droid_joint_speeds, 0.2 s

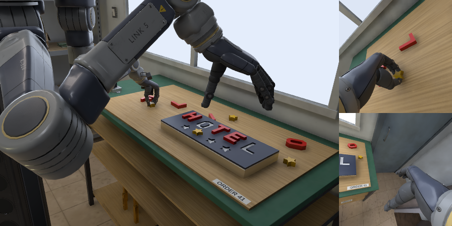R joints 55 73 -60 107 55 -90 41, 522 -239 333, 7 7 -99, 100 -4 7, 96, tips 15 -12 123, 21 106 124, 4 106 125, -13 107 122, -28 104 102. L joints 92 7 -31 95 15 -65 -19, 309 552 31, 0 1 -100, -73 -68 -1, 15, tips 15 -27 125, 24 -57 126, 6 -56 126, -10 -40 63, -21 -39 57. Torso joints 700. Base. Camera 384 -779 533, 1 92 -39, 100 0 1

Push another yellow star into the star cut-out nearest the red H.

[0.00, 0.00, 0.00, 0.00, 0.00, 0.00, 0.00, 0.00, 0.000, 0.000, 0.000, 0.000, 0.000, 0.000, 0.000, 0.000, 0.000, 0.000, 0.000, 0.000, 0.000, 0.000, 0.000, 0.00, 0.01, 0.01, 0.03, 0.00, -0.04, 0.00, 1.00, -0.002, 0.016, 0.005, 0.000, -0.008, 0.003, 0.001, -0.009, 0.004, 0.000, 0.000, -0.007, 0.000, -0.003, -0.006, 0.000, 0.000, 0.000, 0.00]
